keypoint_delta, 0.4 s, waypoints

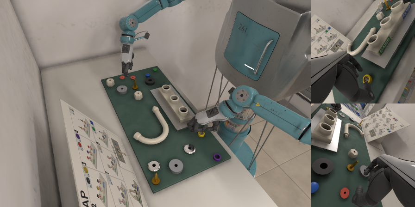R -108 619 836, 1 100 0, -17 0 -99, 21, tips 17 22 107, 17 72 108, 6 44 74. L 197 654 517, -1 100 0, 100 1 9, 22, tips 17 -21 107, 17 -72 108, 6 -44 74. Base. Camera 1480, 2 70 71, 100 -3 0

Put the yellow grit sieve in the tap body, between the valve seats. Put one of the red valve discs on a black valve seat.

R462537522488501497508501505t500500500i500500500m500500499 L500500500504500500495500500t500500500i500499500m500500500
